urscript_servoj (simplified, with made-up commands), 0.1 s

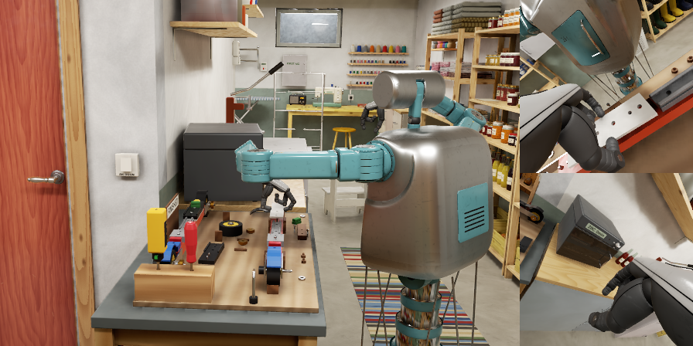R joints 123 76 -78 119 90 -78 31, 459 -308 1218, 17 4 -98, 95 26 18, 21, tips 15 22 125, 15 72 126, 6 44 74. L joints 94 51 -90 92 124 -93 -88, 413 244 981, -7 8 -99, 67 74 2, 24, tips 16 -20 107, 17 -74 107, 7 -45 62. Torso joints 302. Base. Camera -854 1476 1495, 72 -66 -21, -67 -74 1
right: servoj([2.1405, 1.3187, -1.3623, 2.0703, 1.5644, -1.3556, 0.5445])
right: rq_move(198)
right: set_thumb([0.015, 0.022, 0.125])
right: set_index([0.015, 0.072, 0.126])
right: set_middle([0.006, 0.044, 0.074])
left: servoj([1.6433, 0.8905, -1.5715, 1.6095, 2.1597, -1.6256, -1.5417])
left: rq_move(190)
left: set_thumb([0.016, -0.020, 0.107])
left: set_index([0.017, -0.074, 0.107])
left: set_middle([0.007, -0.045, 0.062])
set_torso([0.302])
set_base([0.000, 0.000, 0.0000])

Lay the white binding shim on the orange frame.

right: set_thumb([0.016, 0.021, 0.125])
left: servoj([1.6395, 0.8908, -1.5724, 1.6094, 2.1567, -1.6217, -1.5410])
left: rq_move(230)
left: set_thumb([0.016, -0.031, 0.103])
left: set_index([0.019, -0.063, 0.103])
